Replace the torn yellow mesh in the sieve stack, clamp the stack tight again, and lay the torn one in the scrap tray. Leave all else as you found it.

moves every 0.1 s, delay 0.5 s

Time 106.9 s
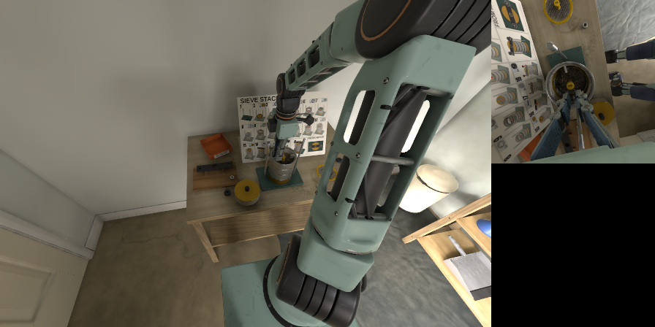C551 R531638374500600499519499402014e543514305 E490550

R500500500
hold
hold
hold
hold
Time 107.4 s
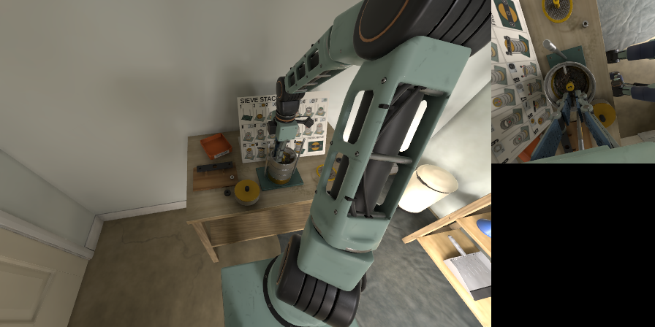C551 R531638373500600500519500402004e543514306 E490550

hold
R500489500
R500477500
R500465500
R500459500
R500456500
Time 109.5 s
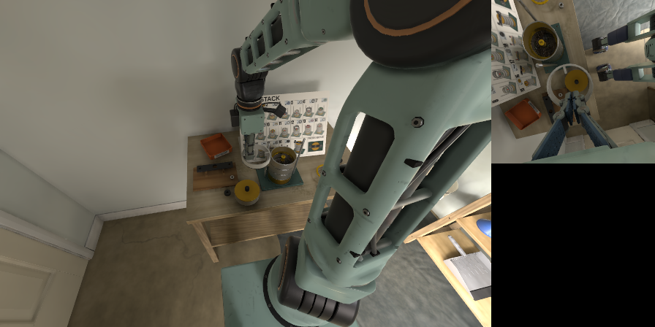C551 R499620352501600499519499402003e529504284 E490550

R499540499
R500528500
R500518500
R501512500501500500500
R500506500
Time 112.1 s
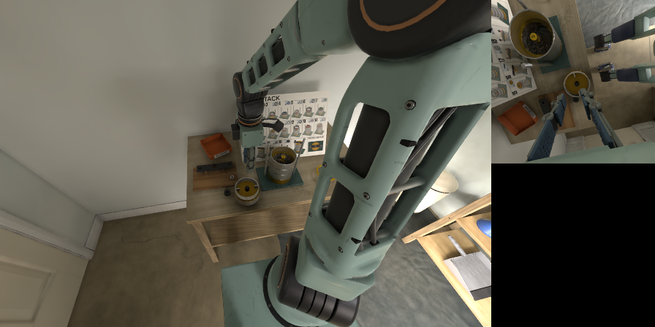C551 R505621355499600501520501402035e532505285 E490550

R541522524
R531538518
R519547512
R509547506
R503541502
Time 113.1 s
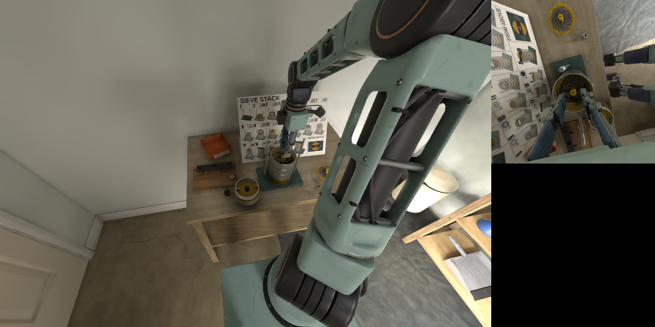C551 R537634375499600499520499402035e546514304 E490550

hold
hold
hold
R500500499500500500473
hold
hold
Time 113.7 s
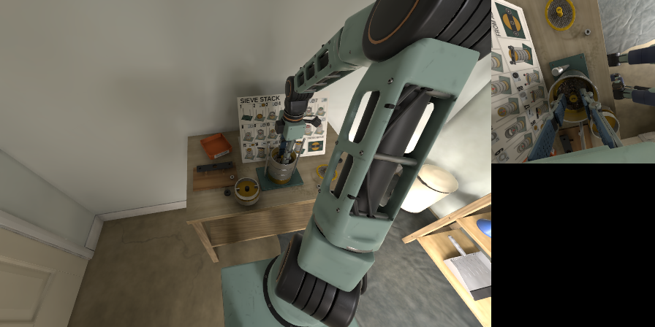C551 R537639375500600500520500402035e546515306 E490550

hold
hold
hold
R500498500
R500489500
R500477500
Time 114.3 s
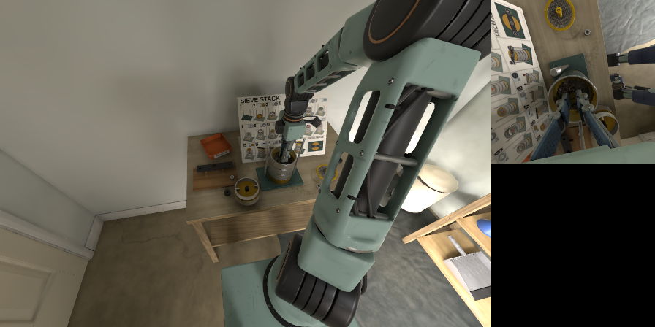C551 R537639375500600500520500402015e546515306 E490550

R500465501
R500458500
R500456500
R499456501499502500500
R492462506499508500500
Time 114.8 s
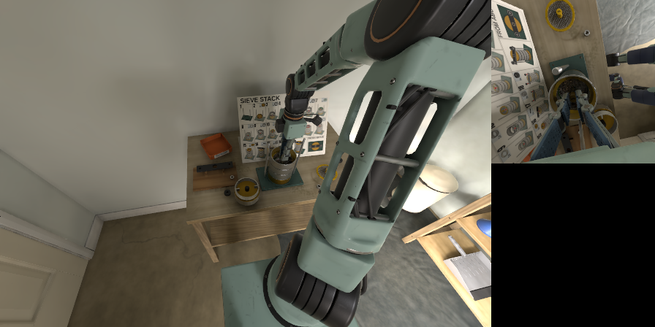C551 R537634375500600500519500402014e545513303 E490550

R482472512499513500500
R468480521500517500500
R458487527500518500500
R454493530500518500500
R454499530500518500500
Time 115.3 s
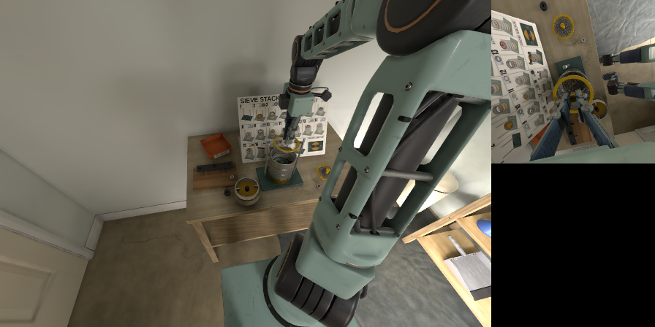C551 R536611376500600500514500401014e541508294 E490550

R454502530501519500500
R453506530501519500500
R453509530501518500500
R454512529501518500500
R456516528501518500500
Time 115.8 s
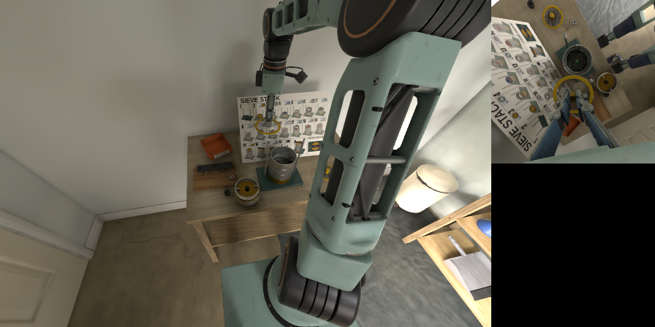C551 R514605389500600499482499402014e536514307 E490550

R456520528501518501500
R458525527501518501500
R460529526502518500500
R464534524502519500500
R467538522501519500500
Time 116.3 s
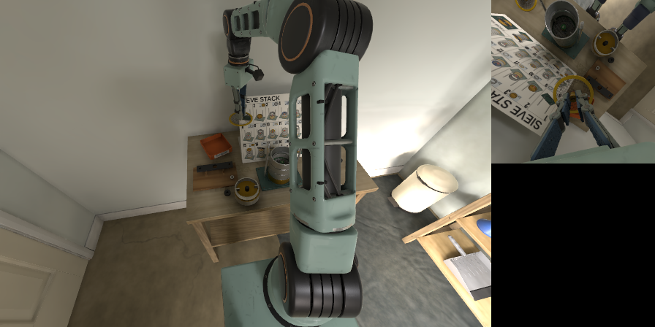C551 R489610405501600499449499414014e522528325 E490550

R473544518501518501500
R479549514501518501500
R488550509502517501500
R494549505501514500500
R498540502501509500500
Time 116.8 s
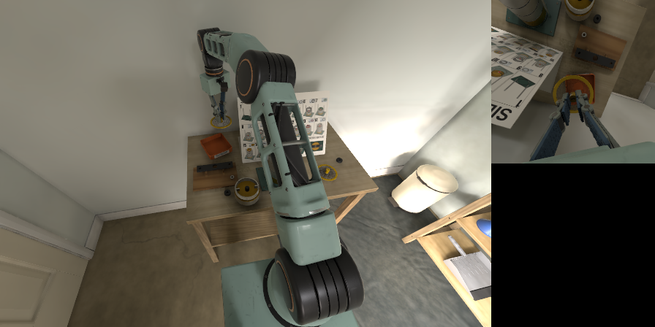C551 R468627418501600499422500437014e505551339 E490550

R500528502
R501514500
R501505500
R500500500
hold
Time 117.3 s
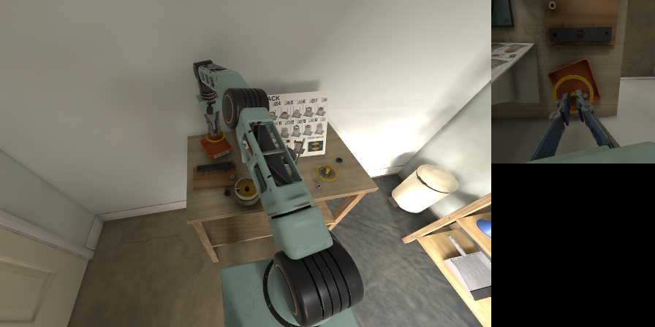C551 R461652422500600499408500461014e499568344 E490550

R500501500
R498509498
R496518497
R497522498
R499522499
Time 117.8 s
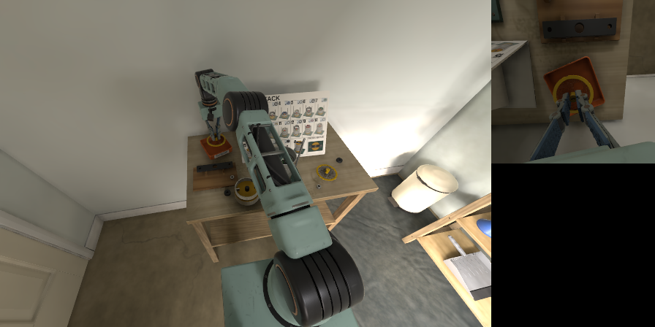C551 R461656422500600500408500461014e499568344 E490550

R500518499
R500513499
R500505500
hold
hold
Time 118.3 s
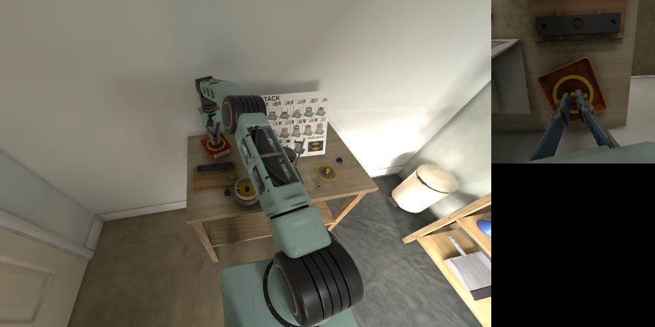C551 R460664421500600500408500461014e498572345 E490550

R500502500500500500520
hold
hold
R500500500
hold
hold
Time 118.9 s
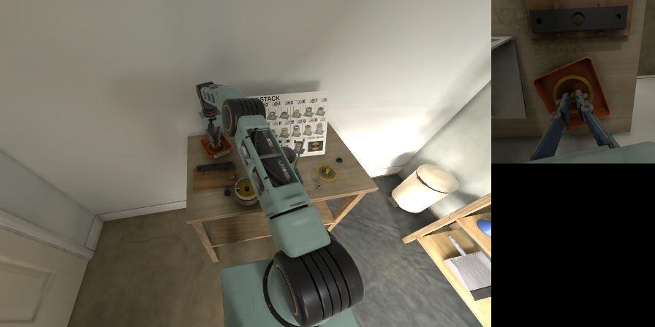C551 R460668421500600500408500461020e498573345 E490550

R500494500
R500483500e504493501
R500468500500498500500
R501456501500495500500
R504450499500493500500
R507448498499491500500
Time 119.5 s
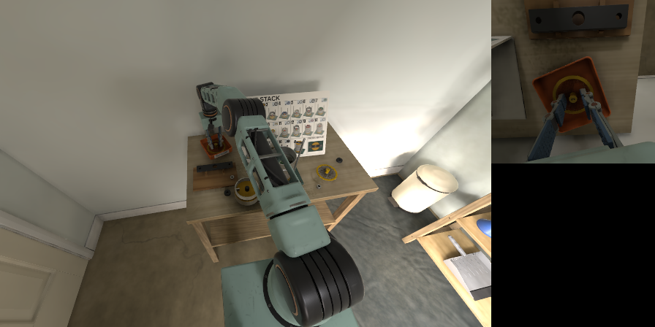C551 R460668421500600500408500461035e498573345 E490550

R511447496499490500500
R515448495500490500500
R521450493500490500500
R527453492499490500500
R531457491499490500500
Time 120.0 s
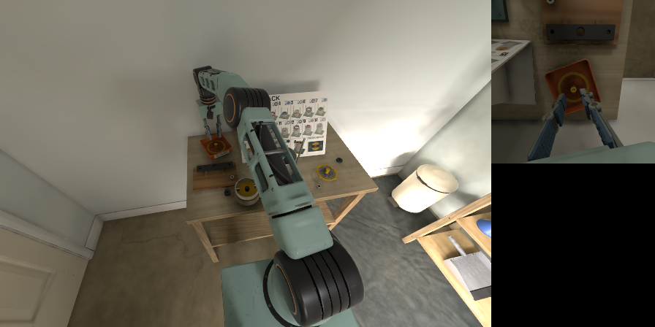C551 R461647421500600501411500453035e501561343 E490550

R535462489499489500500
R541465487499489500500
R545470486499490499500
R547477485499490499500
R549482484499490500500
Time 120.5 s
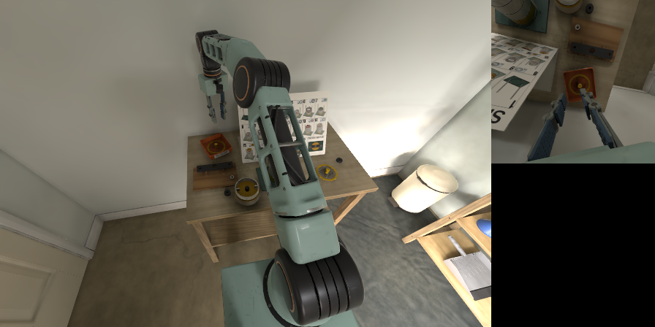C551 R472620417500600501422500437035e511544337 E490550

R551487484499490500500
R551491484500490500500
R552496484500490500500
R553499483499490500500
R552504484499489499500
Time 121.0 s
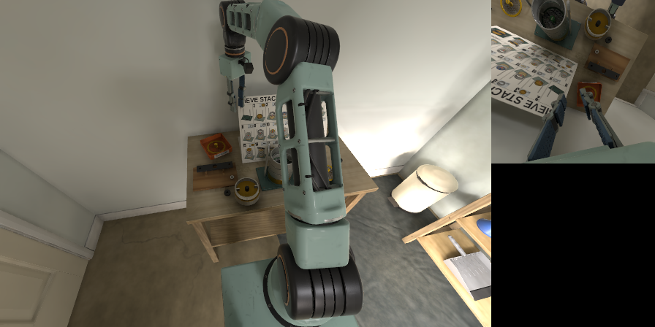C551 R496603410500600500436500423035e526528326 E490550

R551507484499490499500
R551510484499490500500
R550513484500490500500e522496487
R550517485500490499500
R549520485500490499500
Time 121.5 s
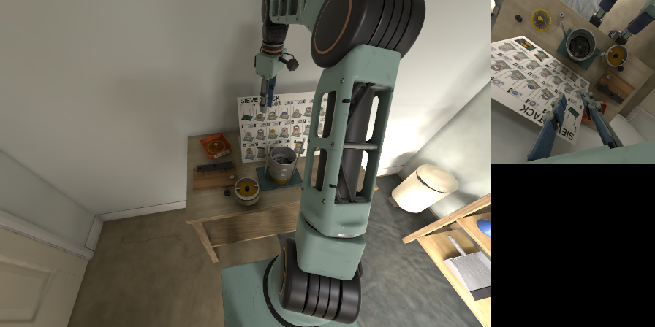C551 R524601402499600500452500412035e539519314 E490550

R547524485500490500500
R546527485500489500500
R543529486500490500500
R541532487500490499500
R540536487500490499500
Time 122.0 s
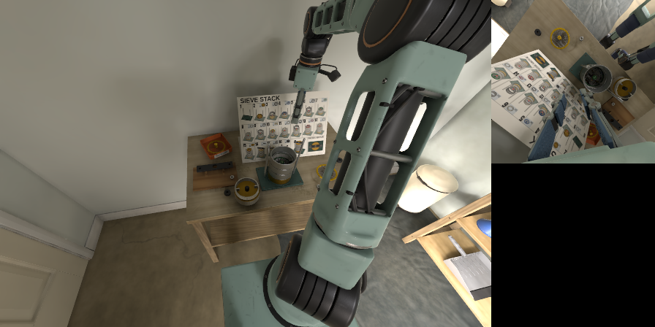C551 R552608394500600500470500405035e550517308 E490550

R536538489500490500500
R532543490500490500500
R527545492500490499500
R521549492500489499500
R516549494500490500500
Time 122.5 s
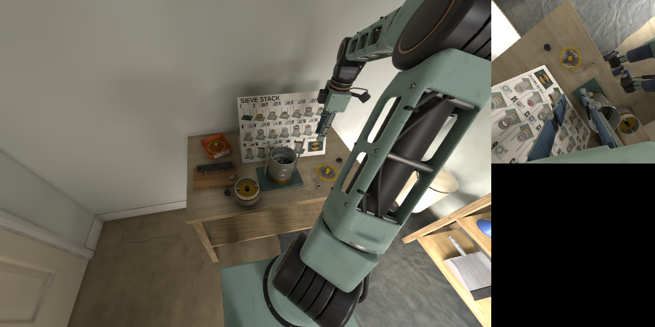C551 R576624386500600500490500401035e561520307 E490550

R510543497500491500500
R505534499501492499500
R501520500501495499500
hold
R500501500
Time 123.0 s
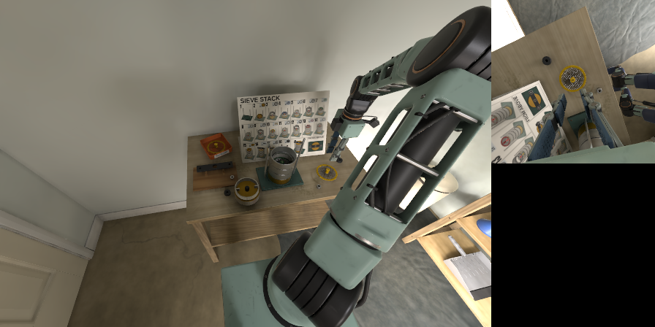C551 R591648382500600499509500400035e573531312 E490550

hold
hold
R502507501
R504515502500499500500
R503518501
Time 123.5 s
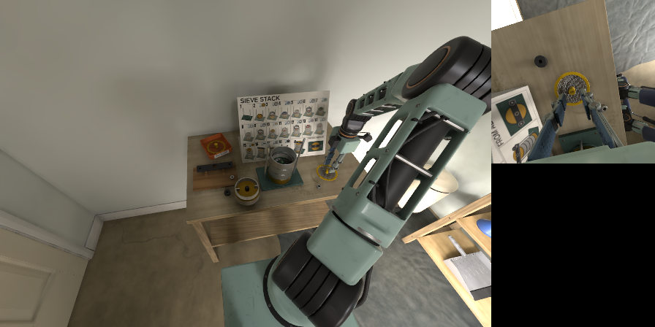C551 R593661381500600500519500402035e576536315 E490550

R501515500
R500508500
hold
hold
R500500499500500500473
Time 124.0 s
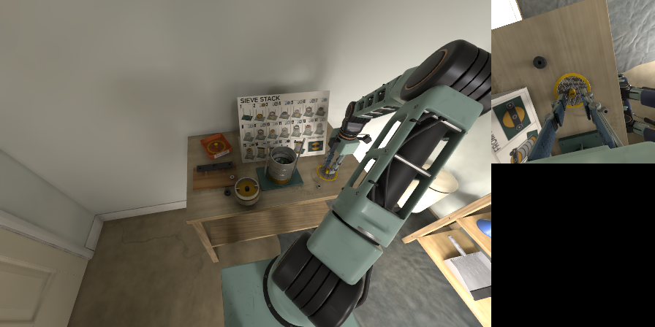C551 R594665382500600500520500402035e577539317 E490550

hold
R500500500
hold
hold
hold
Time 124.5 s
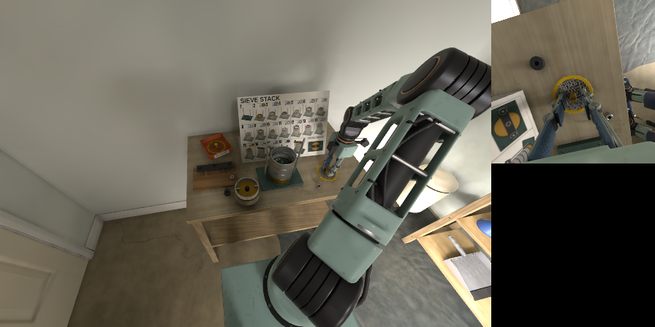C551 R594668381500600500520500402035e578540318 E490550

hold
hold
R500490500
R500478500
R498464500
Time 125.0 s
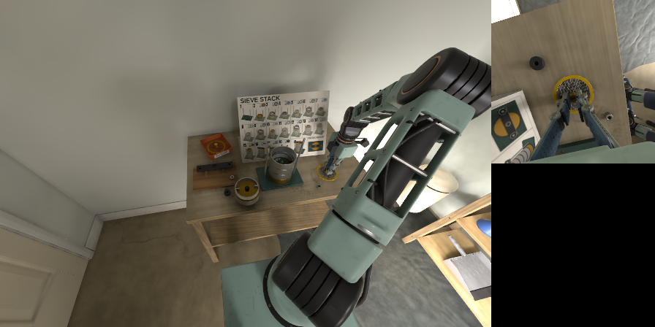C551 R594668381500600500520500402014e578540318 E490550

R496455500
R493449499
R490450499
R486450499
R482450498
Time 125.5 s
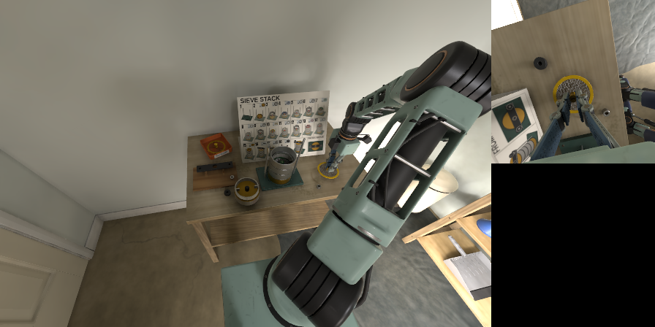C551 R594660381500600500520500402014e576535314 E490550

R477453498
R473456498
R468459497
R464462496
R460467496
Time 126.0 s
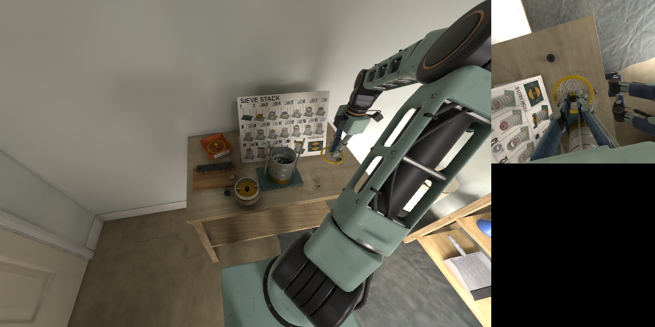C551 R587632381500600500520500402014e567522305 E490550

R457473496
R454478495
R451485495
R450496495
R452508495
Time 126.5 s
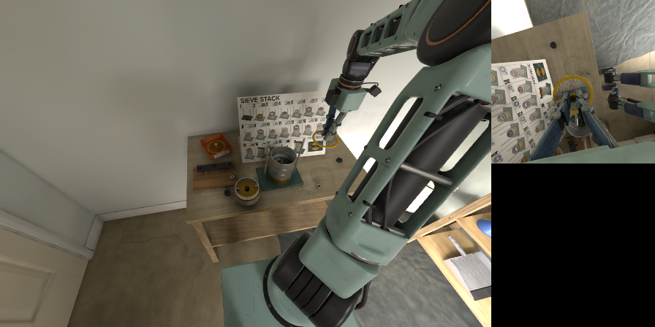C551 R569610379500600500520500402014e554512296 E490550

R464521496
R479531498e503504509
R491538499e509506513
R498538500
R500533500
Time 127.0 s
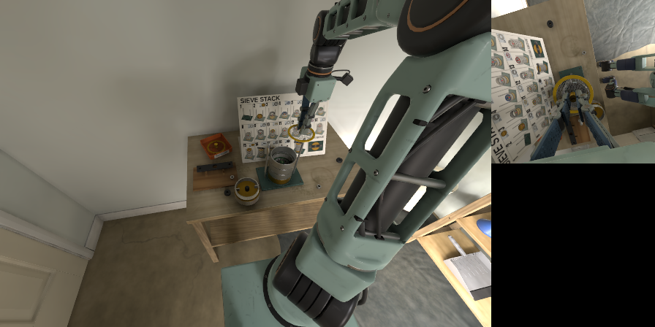C551 R543605376500600500520500402014e544508292 E490550

R500528500
R500520500
R500514500
R500510500
R500509500
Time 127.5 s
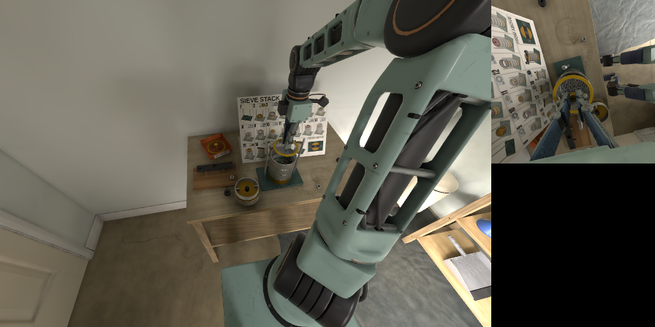C551 R537624375500600499520499402014e547512299 E490550

R500506500
R500502500
hold
hold
R500507500
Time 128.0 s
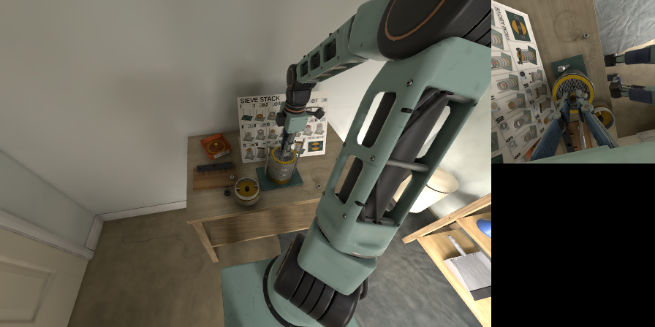C551 R537632375500600500520500402014e548514303 E490550

R500515500
R500517500
R500513500
R500507499
hold
hold
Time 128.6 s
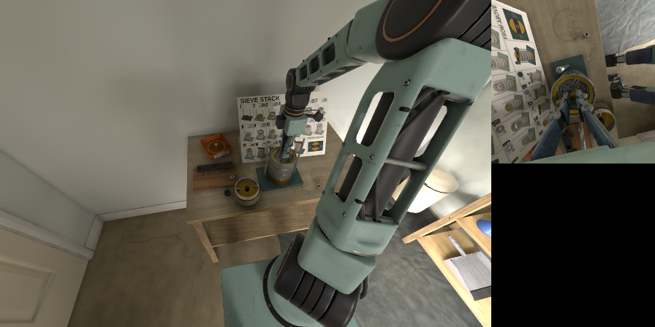C551 R537636375500600500520500402014e549515304 E490550

hold
R500501500500500500520
hold
hold
hold
hold
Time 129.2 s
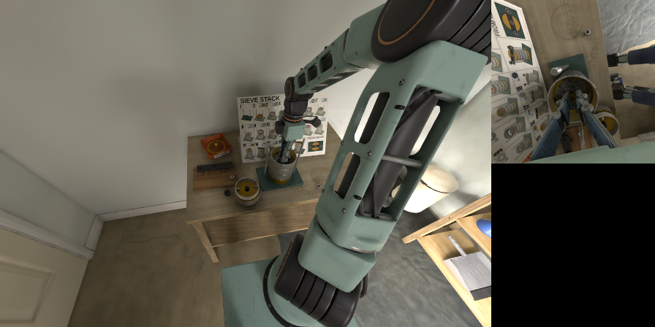C551 R537639375500600500520500402014e549516306 E490550

hold
R500494501
R500484501
R500471499500500500480
R499460495
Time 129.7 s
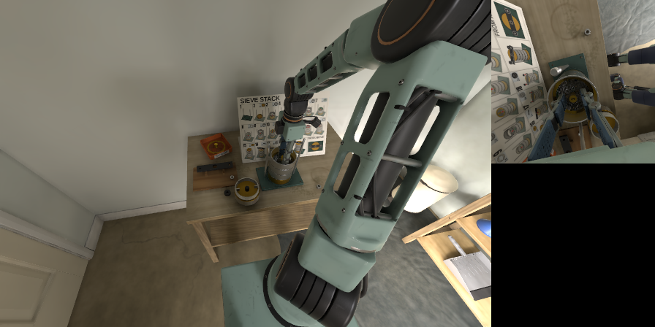C551 R537640375500600500520500402035e549516306 E490550

R493457487
R486463476
R478476468
R471490463
R466503465
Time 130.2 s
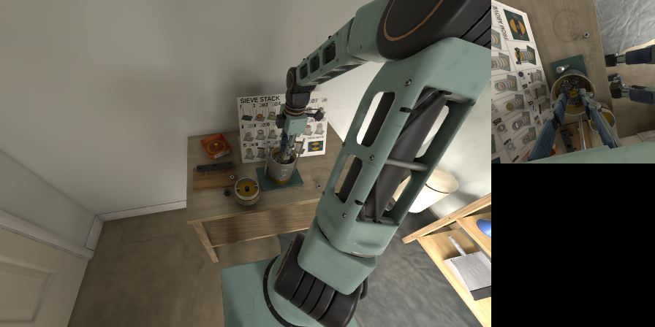C551 R537628374500600500520500402027e547512300 E490550

R462513470
R460521477
R459527483
R461531490
R462536494
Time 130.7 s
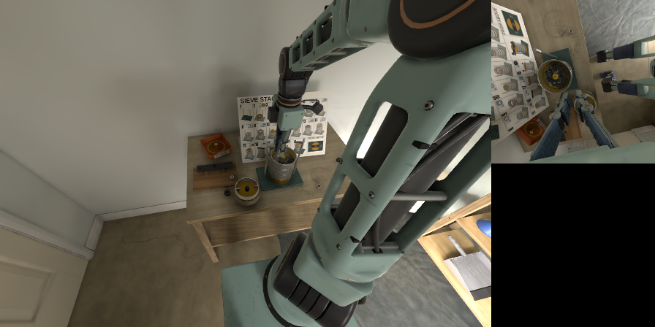C551 R524617358500600500520500402015e535504282 E490550

R467539497
R474541499
R482538500
R491529500
R497517500
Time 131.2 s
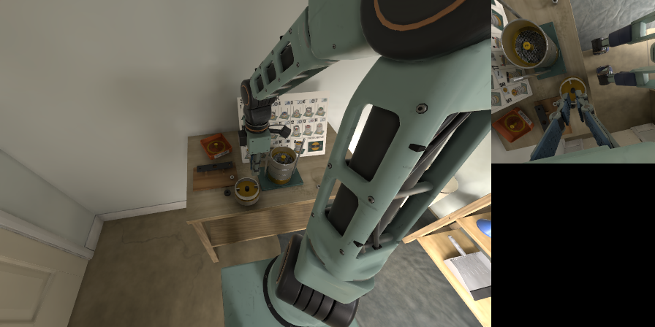C551 R503633349500600500520499402015e533506289 E490550

R499507500
hold
hold
R501508500
R501516501e501508513
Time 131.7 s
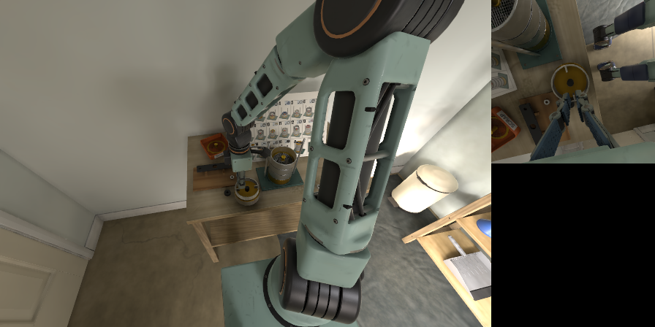C551 R494650349500600499520499402015e531513306 E490550

R500518500e500509514
R500514500e498506510
R500507500e498503505
Re499501502
R500500500
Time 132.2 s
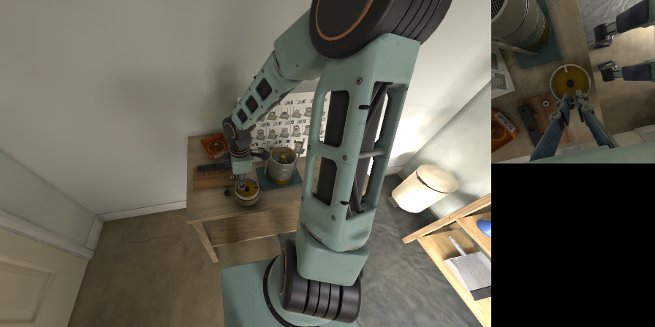C551 R495654349500600499520500402015e531515309 E490550

R500500500500500500486
hold
hold
hold
hold
